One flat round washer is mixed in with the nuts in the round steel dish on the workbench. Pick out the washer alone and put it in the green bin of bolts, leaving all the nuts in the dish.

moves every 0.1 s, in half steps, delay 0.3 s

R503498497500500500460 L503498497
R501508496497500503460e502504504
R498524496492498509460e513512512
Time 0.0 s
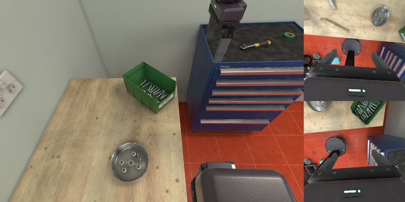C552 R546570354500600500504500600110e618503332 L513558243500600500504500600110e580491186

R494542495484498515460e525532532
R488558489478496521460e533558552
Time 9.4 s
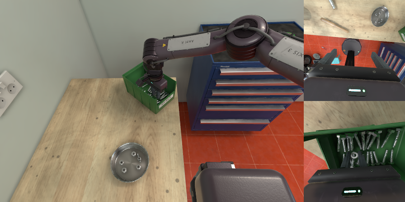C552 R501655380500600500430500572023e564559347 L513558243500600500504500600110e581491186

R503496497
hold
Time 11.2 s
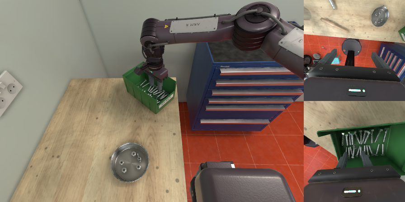C552 R501633380500600500430500572042e567550348 L513558243500600500504500600110e581491186

R503454497501500499540e485472481
R504484496500500500540
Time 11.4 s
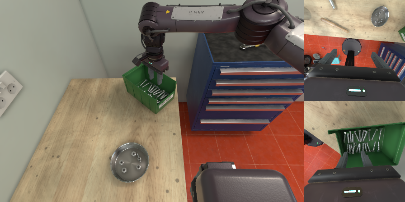C552 R501623379500600499430500572042e568545348 L513558243500600500504500600110e581491186

R506500497500500500540
R504500498500500500538
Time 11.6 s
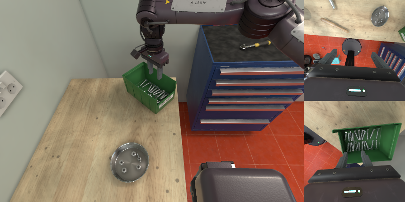C552 R501618379500600500430500572050e567543346 L513558243500600500504500600110e580491186

hold
R504498496
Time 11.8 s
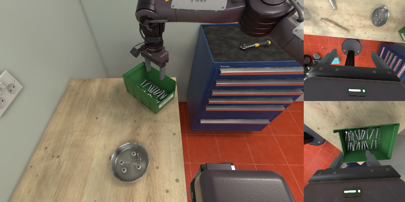C552 R501618379500600500430500572086e567541346 L513558243500600500504500600110e580491186

hold
hold
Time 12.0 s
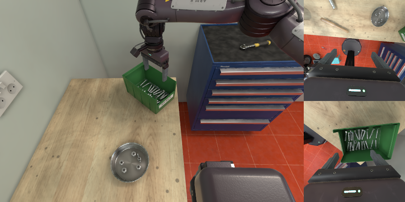C552 R501618380500600500430500572110e567541346 L513558243500600500504500600110e580491186

hold
hold
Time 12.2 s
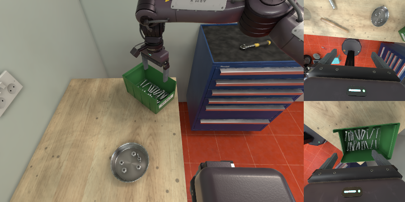C552 R501618380500600500430500571110e567541346 L513558243500600500504500600110e580491186

hold
hold
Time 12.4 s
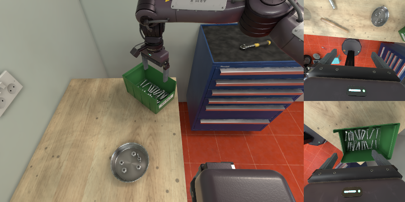C552 R501618379500600500430500571110e567541346 L513558243500600500504500600110e580491186

hold
hold
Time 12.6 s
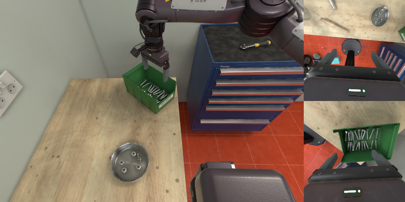C552 R501618380500600500430500571110e567541346 L513558243500600500504500600110e580491186

hold
hold
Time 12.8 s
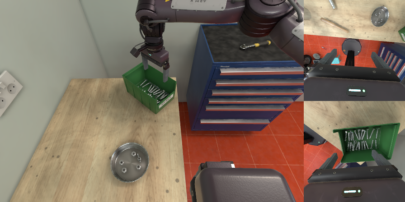C552 R501618380500600500430500571110e567541346 L513558243500600500504500600110e580491186

hold
hold
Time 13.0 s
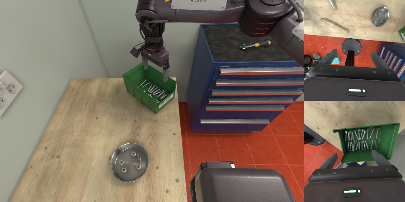C552 R501618380500600500430500571110e567541346 L513558243500600500504500600110e580491186

done
